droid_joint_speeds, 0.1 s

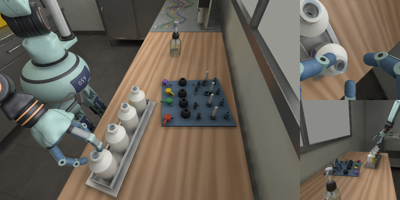R joints 53 34 110 69 30 -56, 409 -383 187, 53 -1 -85, 45 -85 29, 46, tips 0 -31 146, 27 15 146, -27 16 146. Torso joints 319. Base. Camera 642 -504 556, -23 64 -73, 97 23 -10

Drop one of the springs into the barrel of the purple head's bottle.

[-0.44, -0.15, -0.07, -0.69, -0.24, 1.09, 0.75, 0.000, 0.050, 0.000, -0.020, -0.010, 0.000, 0.044, -0.025, 0.000, 0.000, 0.000, 0.000, 0.00]
